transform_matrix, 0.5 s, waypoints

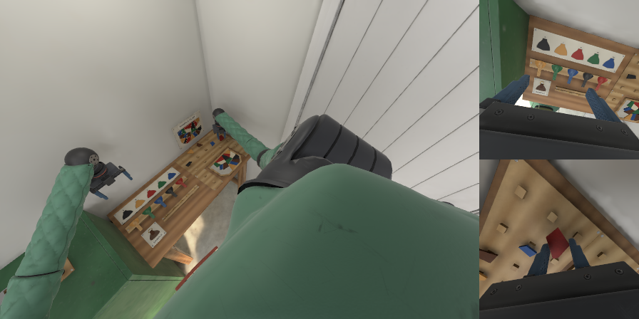R 717 -720 49, 0 0 -100, -65 -76 0, 38. L 763 -36 262, 0 0 -100, 0 -100 0, 110. Base. Camera 108 -68 929, 34 -50 -80, -83 -57 1
right matrix: 0.763 -0.646 0.003 0.717 -0.646 -0.763 -0.002 -0.720 0.004 0.000 -1.000 0.049; gripper: 0.038
left matrix: 1.000 0.000 -0.002 0.763 0.000 -1.000 0.002 -0.036 -0.002 -0.002 -1.000 0.262; gripper: 0.110
base: 0.000 0.000 0.000

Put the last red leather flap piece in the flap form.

right matrix: 0.752 -0.659 0.000 0.575 -0.659 -0.752 0.003 -0.593 -0.001 -0.002 -1.000 0.048; gripper: 0.036
left matrix: 1.000 0.000 -0.001 0.763 0.000 -1.000 0.003 -0.036 -0.001 -0.003 -1.000 0.262
